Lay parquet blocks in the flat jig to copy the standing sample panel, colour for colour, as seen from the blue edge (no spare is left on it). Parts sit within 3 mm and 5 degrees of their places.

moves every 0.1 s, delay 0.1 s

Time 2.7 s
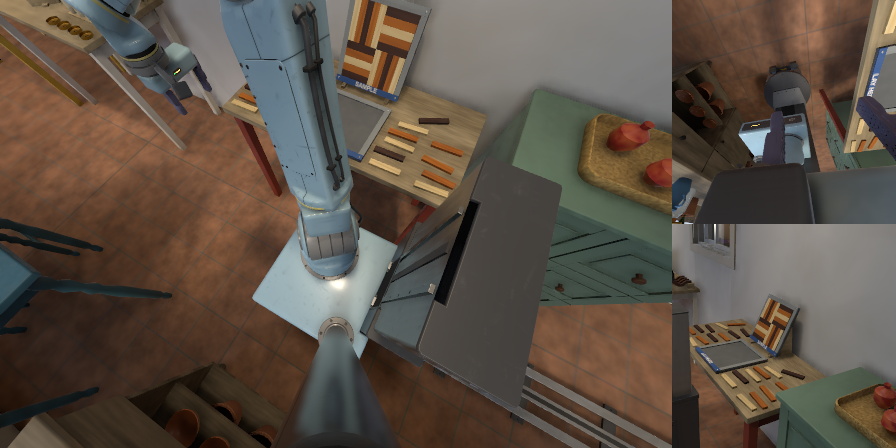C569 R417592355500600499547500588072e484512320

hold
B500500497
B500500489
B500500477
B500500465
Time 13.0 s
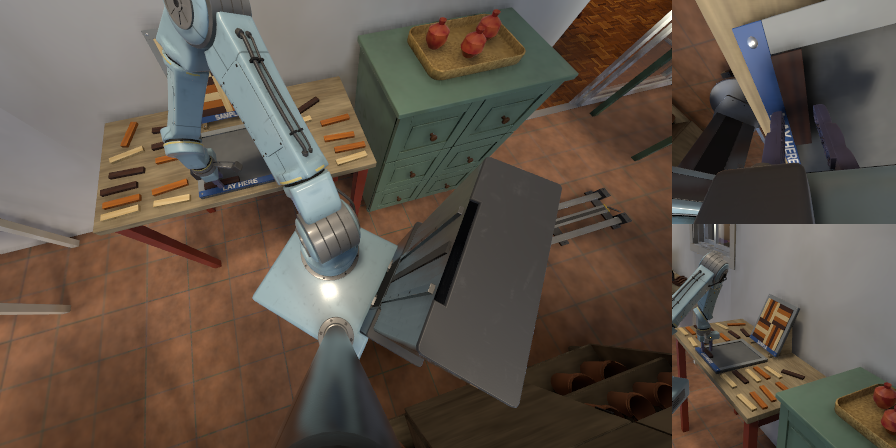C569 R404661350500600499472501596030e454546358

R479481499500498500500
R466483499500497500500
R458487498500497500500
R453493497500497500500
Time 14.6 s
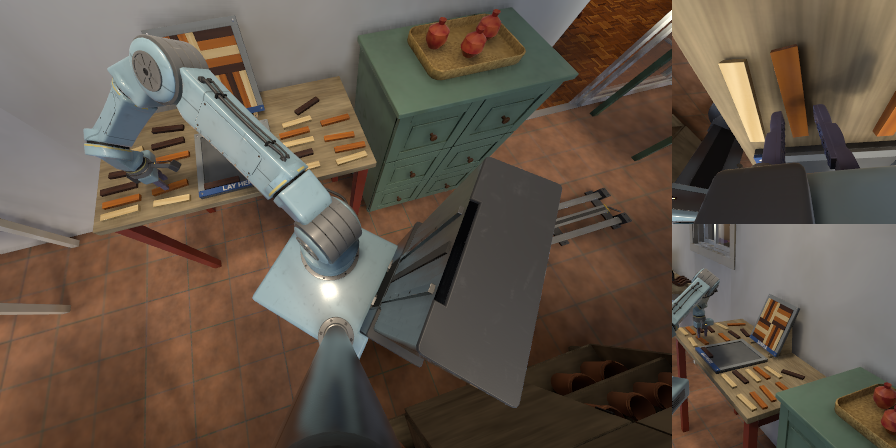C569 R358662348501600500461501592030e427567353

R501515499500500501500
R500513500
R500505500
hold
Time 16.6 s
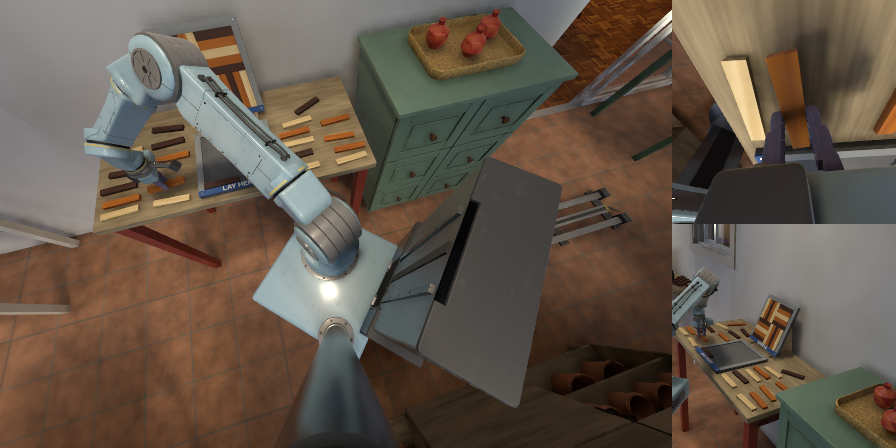C569 R359661347500600499461501592022e427566352

R530477508496503499500
R537480510496503499500e533478515
R543484511496503499500e537479516
R546489512496502498500e537481515
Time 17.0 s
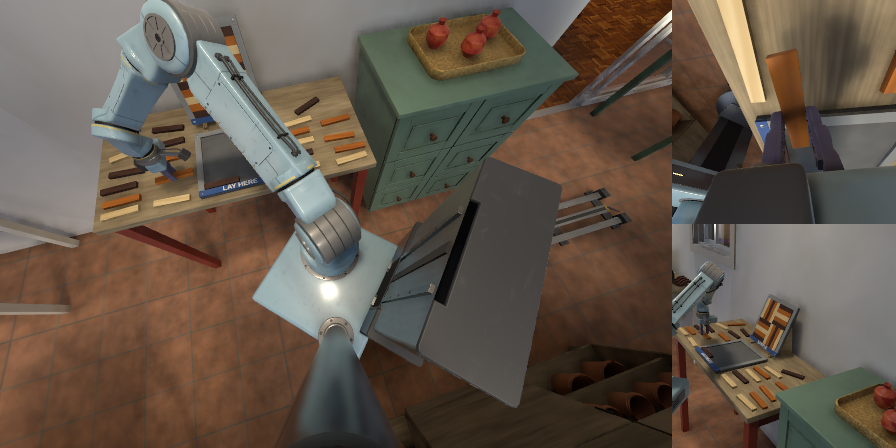C569 R373652351501600494465506593022e438557357

R547495512496502498500
R546500511496503498500
R543505510496503498500
R537510510496502498500
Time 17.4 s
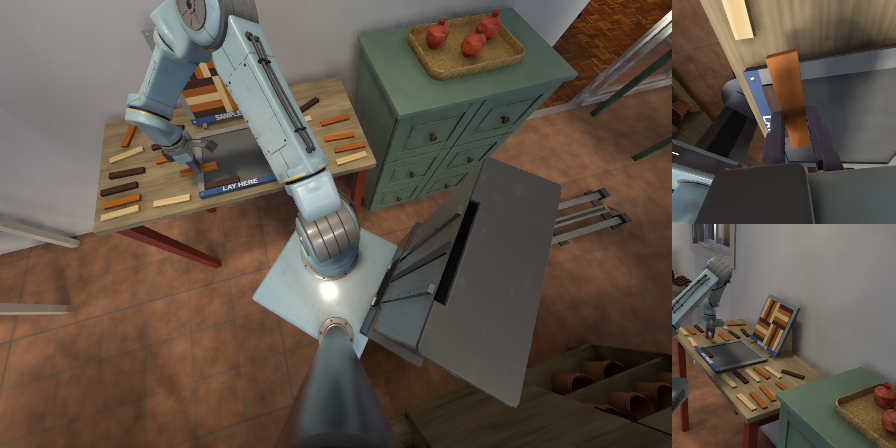C569 R393650356503599489469512594022e454550363

R527516507497502499500
R517520504497502499500
R507519500
R502516498
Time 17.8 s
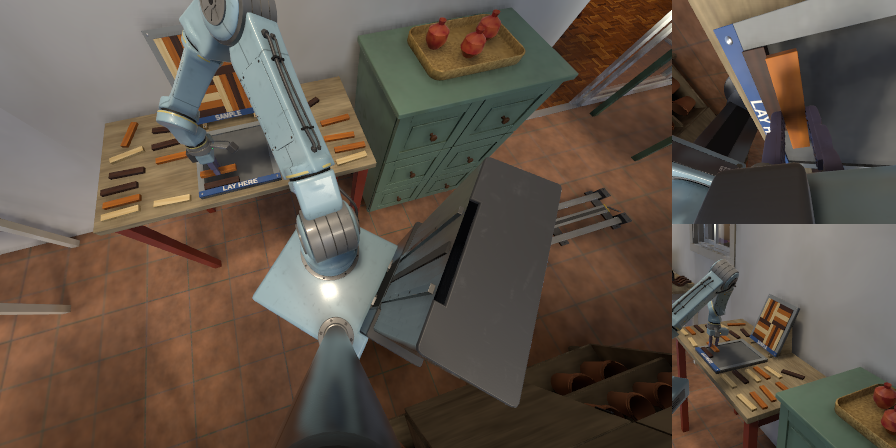C569 R403657359505599484472517594022e461551367

R499512497
R499510497
R498506495
R498501494
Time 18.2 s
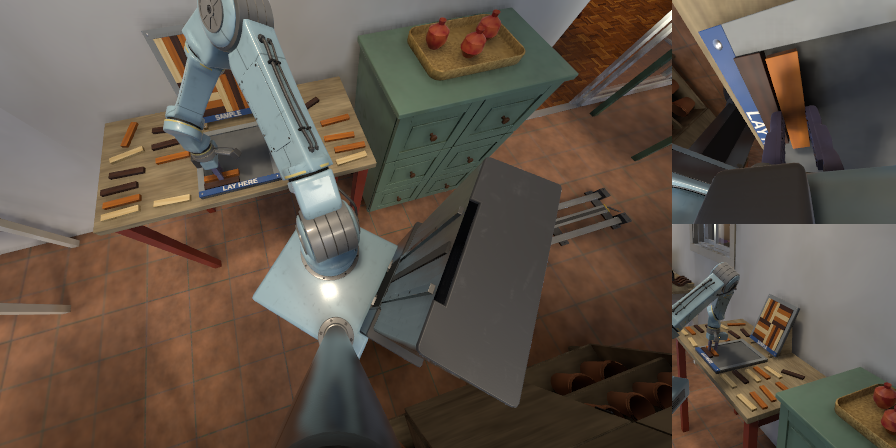C569 R403663357505599484472517594022e459555369

hold
R499500498500500500510
R500500498500500500508
R500500499
